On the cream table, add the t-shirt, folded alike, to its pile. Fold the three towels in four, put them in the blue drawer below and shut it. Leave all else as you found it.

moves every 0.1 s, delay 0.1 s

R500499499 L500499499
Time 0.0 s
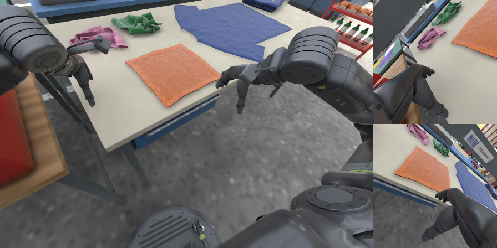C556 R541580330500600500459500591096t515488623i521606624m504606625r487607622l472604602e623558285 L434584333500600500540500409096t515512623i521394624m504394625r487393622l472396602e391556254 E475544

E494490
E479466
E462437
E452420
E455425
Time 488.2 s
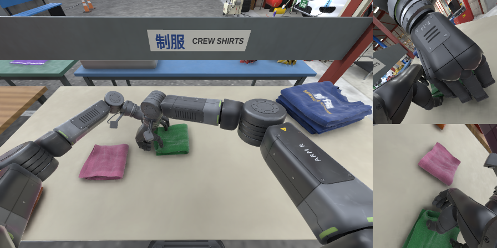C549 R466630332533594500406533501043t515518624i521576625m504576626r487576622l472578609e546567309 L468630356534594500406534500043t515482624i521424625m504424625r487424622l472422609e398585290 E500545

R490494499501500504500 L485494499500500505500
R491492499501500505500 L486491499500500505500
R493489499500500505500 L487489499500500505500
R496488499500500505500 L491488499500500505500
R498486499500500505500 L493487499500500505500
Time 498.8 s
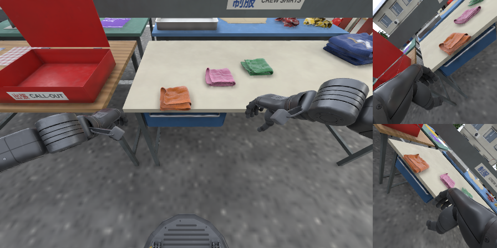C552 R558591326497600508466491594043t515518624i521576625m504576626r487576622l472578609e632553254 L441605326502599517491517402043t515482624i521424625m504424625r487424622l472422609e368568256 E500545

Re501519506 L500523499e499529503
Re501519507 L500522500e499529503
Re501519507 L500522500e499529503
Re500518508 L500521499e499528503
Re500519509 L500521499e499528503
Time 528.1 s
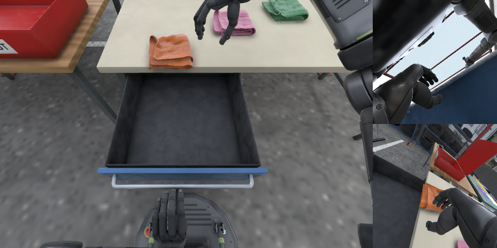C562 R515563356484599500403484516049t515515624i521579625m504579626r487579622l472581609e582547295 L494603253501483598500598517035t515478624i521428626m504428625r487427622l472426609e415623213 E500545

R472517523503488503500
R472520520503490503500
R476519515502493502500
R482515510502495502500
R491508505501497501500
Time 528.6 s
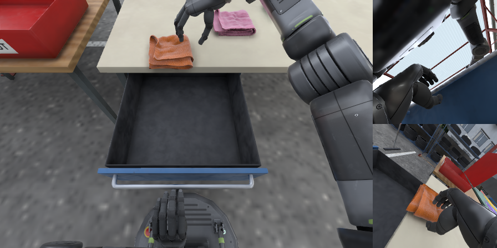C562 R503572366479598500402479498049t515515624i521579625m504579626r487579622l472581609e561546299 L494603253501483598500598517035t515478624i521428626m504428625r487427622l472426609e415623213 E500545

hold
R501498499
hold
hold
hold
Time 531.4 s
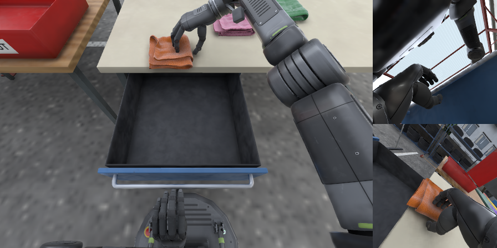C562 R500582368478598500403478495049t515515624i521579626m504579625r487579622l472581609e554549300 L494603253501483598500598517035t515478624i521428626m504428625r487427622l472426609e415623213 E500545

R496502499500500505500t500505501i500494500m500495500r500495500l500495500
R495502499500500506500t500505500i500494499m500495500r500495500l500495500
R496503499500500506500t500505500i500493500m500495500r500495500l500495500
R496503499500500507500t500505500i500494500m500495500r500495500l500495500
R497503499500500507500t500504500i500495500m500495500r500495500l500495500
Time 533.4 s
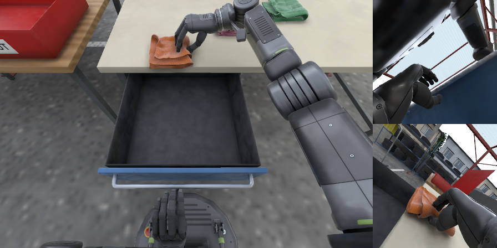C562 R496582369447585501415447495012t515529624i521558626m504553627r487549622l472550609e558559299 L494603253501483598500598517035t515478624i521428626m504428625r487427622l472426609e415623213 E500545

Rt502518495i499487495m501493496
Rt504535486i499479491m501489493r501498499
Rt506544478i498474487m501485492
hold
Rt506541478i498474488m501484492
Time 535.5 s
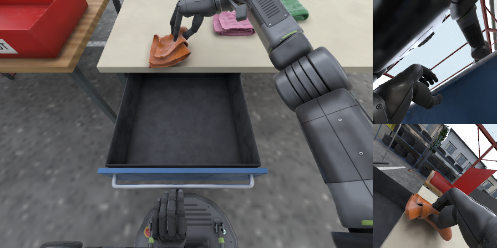C562 R493571367453588500412453497004t515533624i522553626m503551627r488548622l472549609e559552299 L494603253501483598500598517035t515478624i521428626m504428625r487427622l472426609e415623213 E500545

R500498499
R500498499
hold
hold
R497494499500500499500
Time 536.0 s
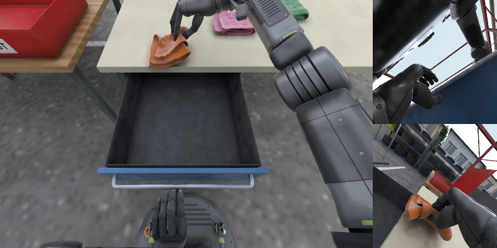C562 R493571367452588500412453497004t515533624i522553626m503551627r488548622l472549609e559552299 L494603253501483598500598517035t515478624i521428626m504428625r487427622l472426609e415623213 E500545

R493487498500500498500
R487479498500501497500
R485476497500501497500
R483474496500501497500
R484475496500501496500
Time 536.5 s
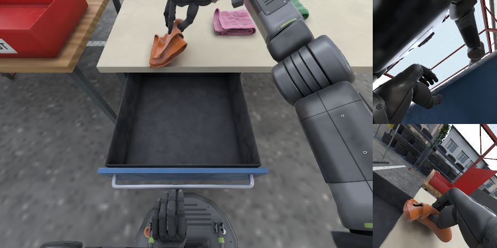C562 R489564367455590500410456498004t515533624i522553626m503551627r488548622l472549609e555546300 L494603253501483598500598517035t515478624i521428626m504428625r487427622l472426609e415623213 E500545

R483475495500501496500
R483476493500501496500e484475498
R483475488500501495500e494478498
R484476483500501494500e501482499
R484480479499501495500e508487499
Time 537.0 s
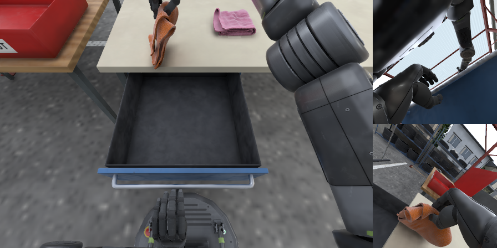C562 R479550363464593501407464500004t515533624i522553626m503551627r488548622l472549609e548533298 L494603252501483598500598517035t515478624i521428626m504428625r487427622l472426609e416623213 E500545

R485485477499501495500e511490499
R487493475500500496500e517497500
R489498474500500497500i496471485
R491503472500500497500
R491504469500500497500
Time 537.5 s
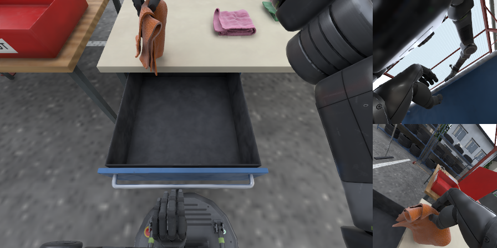C562 R472546352471596500404471501004t515533624i522553626m503550627r488548622l472549609e557532298 L494603253501483598500598517035t515478624i521428626m504428625r487427622l472426609e415623213 E500545

R491506468500500498500
R492507470500500498500
R494510474500500498500e513500499
R495511478500500498500
R495515481500500498500
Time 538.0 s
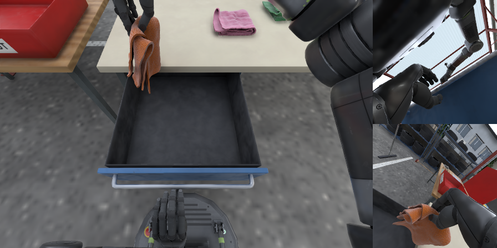C562 R468551337475597501403475501004t515533624i522553626m503550627r488548622l472549609e565533298 L494603253501483598500598517035t515478624i521428626m504428625r487427622l472426609e415623213 E500545

R495520483499500498500
R495525485499500498500t507547474
R496527487500499498500
R498524491
R499518494500500499500i496471485
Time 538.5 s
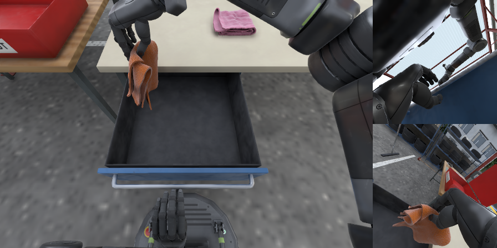C562 R465563330478598500402478500004t515533624i522553626m503550627r488548622l472549609e567538298 L494603253501483598500598517035t515478624i521428626m504428625r487427622l472426609e415623213 E500545

R500509497
hold
hold
hold
hold
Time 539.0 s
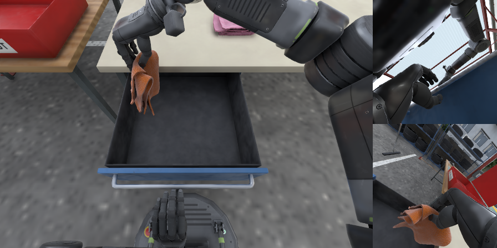C562 R465567329479598500402479501004t515533625i522553626m503550627r488548622l472549609e567539298 L494603253501483598500598517035t515478624i521428626m504428625r487427622l472426609e415623213 E500545

hold
hold
hold
hold
hold
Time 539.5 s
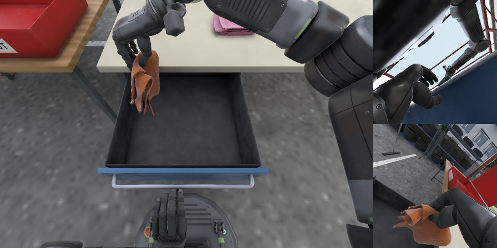C562 R465567329479598500402479501004t515533624i522553626m503550627r488548622l472549609e567539298 L494603253501483598500598517035t515478624i521428626m504428625r487427622l472426609e415623213 E500545

hold
hold
hold
hold
hold
R496503499
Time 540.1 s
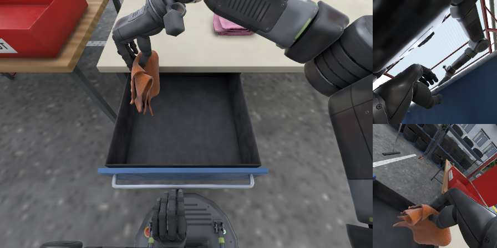C562 R465567329479598500402479501004t515533624i522553626m503550627r488548622l472549609e567539298 L494603253501483598500598517035t515478624i521428626m504428625r487427622l472426609e415623213 E500545

R492508500e493500501
R488514501
R487517501
R488521500
R491522501
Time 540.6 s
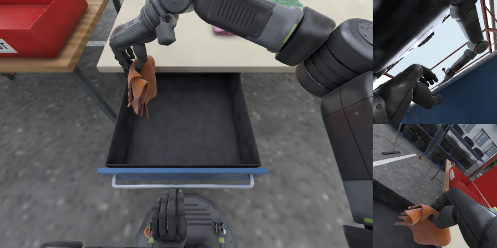C562 R461572329479598500402479501004t515533624i522553626m503550627r488548622l472549609e564541299 L494603253501483598500598517035t515478624i521428626m504428625r487427622l472426609e415623213 E500545

R495522501
R499523501
R502524501
R503525501e502512499
R504521501
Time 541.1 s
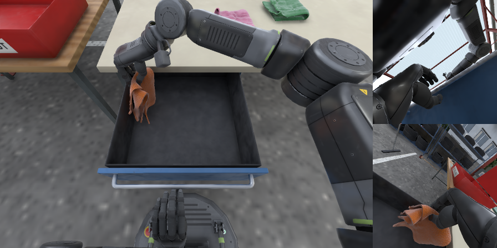C562 R458586330479598500402479501004t515533624i522553626m503550627r488548622l472549609e562550299 L494603253501483598500598517035t515478624i521428626m504428625r487427622l472426609e415623213 E500545

R507518501
R513515501
R519514501
R524511500
R526511500
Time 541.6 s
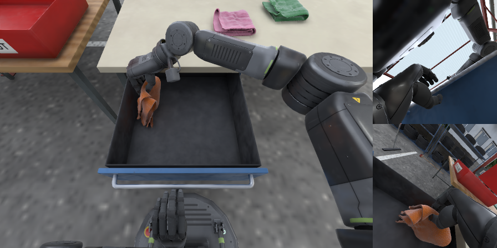C562 R465596331479598500402479501004t515533624i522553626m503550627r488548622l472549609e568556298 L494603253501483598500598517035t515478624i521428626m504428625r487427622l472426609e416623213 E500545

R525511501e520505496
R523512501
R522512501
R522512501
R521511500
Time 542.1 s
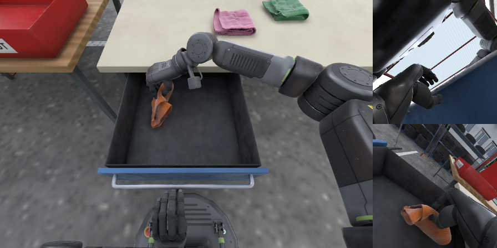C562 R477602332479598500402479501004t515533624i522553626m503550627r488548622l472549609e578559295 L494603253501483598500598517035t515478624i521428626m504428625r487427622l472426609e415623213 E500545

R521511500
R522511501500500499500
R522512501
R521511501
R521511500e514504493
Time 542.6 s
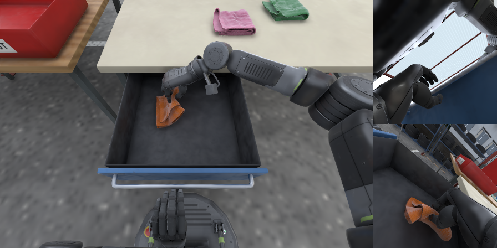C562 R488609333479598500402479501004t515533625i522553626m503550627r488548622l472549609e586564291 L494603253501483598500598517035t515478624i521428626m504428625r487427622l472426609e415623213 E500545

R521511500500500499500e513502494
R522511501500500498500
R521512501500500497500
R521511501
R521511500500500498500
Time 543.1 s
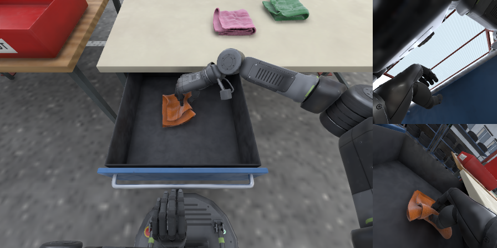C562 R498614333481598500402481501004t515533625i522553626m503550627r488548622l472549609e591565289 L494603253501483598500598517035t515478624i521428626m504428625r487427622l472426609e415623213 E500545

R521511500500500497500
R522511501500500497500
R522511501500500497500
R521510500500500497500e509499494
R520509500500500496500e509497495
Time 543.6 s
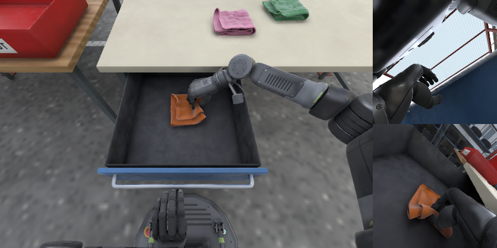C562 R511621334486599500401486501004t515532625i522552626m503550627r488548622l472549609e598567284 L494603253501483598500598517035t515478624i521428626m504428625r487427622l472426609e415623213 E500545

R517507500e507498496
R513507500500500497500
R507503499
R503502499
hold
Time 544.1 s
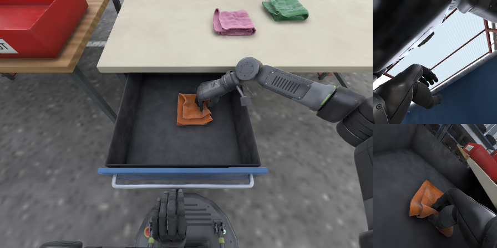C562 R517624334489599500401489501004t515532625i522552626m503550627r488547622l472549609e600567283 L494603253501483598500598517035t515478624i521428626m504428625r487427622l472426609e415623213 E500545

hold
Rt507547475m503485491
R501500499t504534485i498484493m502495495r499508502l498507501
R501499498t501505497i500510500m501515499r499524502l497518502
R502498498t500483500i499527500m500529499r498531500l500530500
R501498498500500499500t500477500i499527498m500525499r500524499l501523500
R501497499t500475500i498524497m501521498r501512498
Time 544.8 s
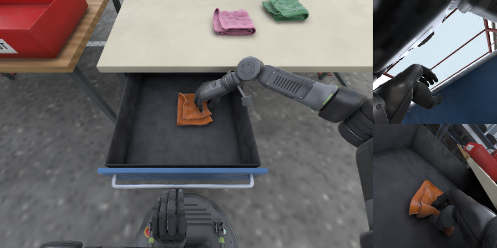C562 R518624334490599500401490501027t515526624i522568627m503569626r486573623l470572611e600566283 L494603253501483598500598517035t515478624i521428626m504428625r487427622l472426609e415623213 E500545

R501497500500500499500t500490499i498515496m501513498r502505499l502507499
R502496500500500498500t500499500i499504500m500504500
R502497499i501497501m500498501l501503499
R503497499i501494502
R504498499500500499500t500501500
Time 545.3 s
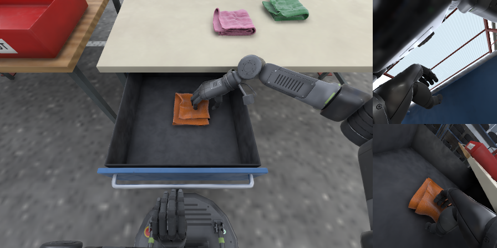C562 R519623334492600500400492501056t515512624i521584625m504582625r488581622l473583610e601565283 L494603253501483598500598517035t515478624i521428626m504428625r487427622l472426609e415623213 E500545

R504498499
R504498499500500498500
R504498499
R503498500
R503499499500500499500
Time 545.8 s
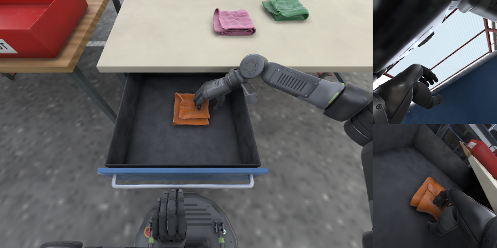C562 R522622334494600500400494501053t515513624i521581625m504581625r488581622l473583609e602564282 L494603253501483598500598517035t515478624i521428626m504428625r487427622l472426609e415623213 E500545

hold
hold
R500499500
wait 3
R499499499
hold
R499499500
R499499500
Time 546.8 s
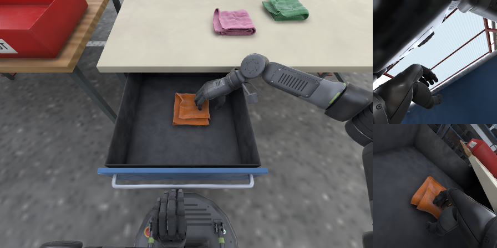C562 R522623334495600500400495501053t515513624i521581625m504581625r488581622l473583609e602564282 L494603253501483598500598517035t515478624i521428626m504428625r487427622l472426609e415623213 E500545

hold
hold
R501491498501500499500
R503482497
R503471496500500499500
R501464494e506481500
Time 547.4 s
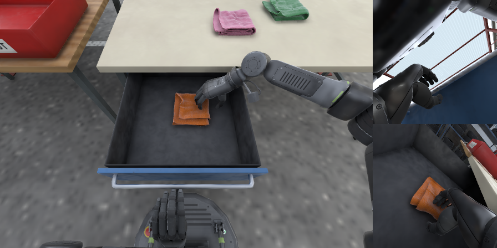C562 R523618333496600500400496501053t515513624i521581625m504581625r488581622l473583609e603561282 L494603253501483598500598517035t515478624i521428626m504428625r487427622l472426609e415623213 E500545

R499460494
R500460493
R500460492
R500460491
R502462491e505482497
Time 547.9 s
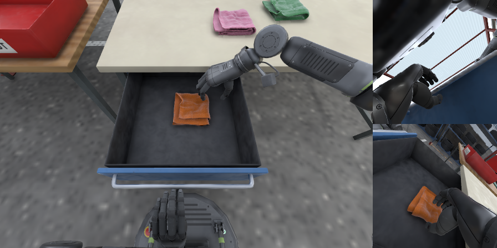C562 R523598330496600500400496501053t515513624i521581625m504581625r488581622l473583609e606552281 L494603253501483598500598517035t515478624i521428626m504428625r487427622l472426609e415623213 E500545

R504462491500500501500e507482495
R507463490500500502500e510485492
R510464489500500502500e510488491
R514463489500500502500e512488489
R516464488500500502500e513488487
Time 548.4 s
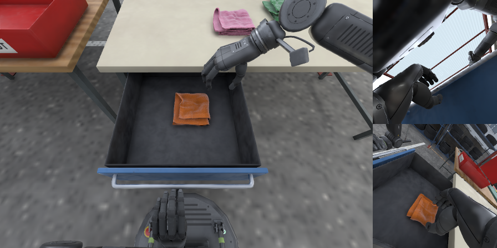C562 R526581326494600500400494501053t515513624i521581625m504581625r488581622l473583609e610545278 L494603253501483598500598517035t515478624i521428626m504428625r487427622l472426609e415623213 E500545

R519465488500500502500
R519466488500500502500
R517472490499500502500
R513480492
R506489496
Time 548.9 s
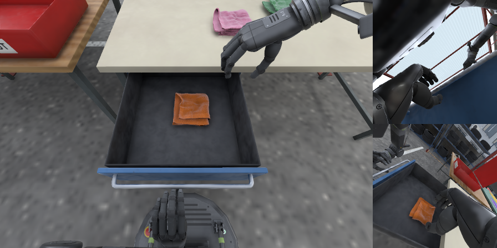C562 R536563320490599500401490501053t515513624i521581625m504581625r488581622l473583609e617540270 L494603253501483598500598517035t515478624i521428626m504428625r487427622l472426609e415623213 E500545

hold
R499499499
hold
hold
B500498500
B500493500
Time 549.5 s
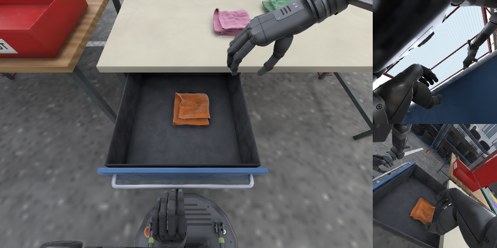C562 R537562319490599500401490501053t515513624i521581625m504581625r488581622l473583609e617540270 L494603253501483598500598517035t515478624i521428626m504428625r487427622l472426609e415623213 E500545

B499485500
B498475500
B497467501
B497460501
B497454501
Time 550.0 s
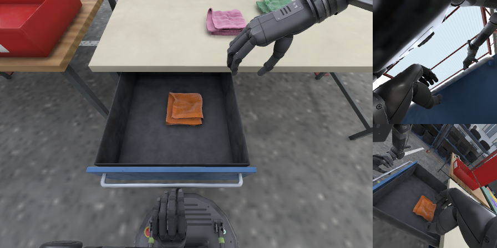C562 R537562319490599500401490501053t515513624i521581625m504581625r488581622l473583609e620540270 L494603253501483598500598517035t515478624i521428626m504428625r487427622l472426609e418623213 E500545

B496448501
B496442501
B496438501
B495435501
B495432501
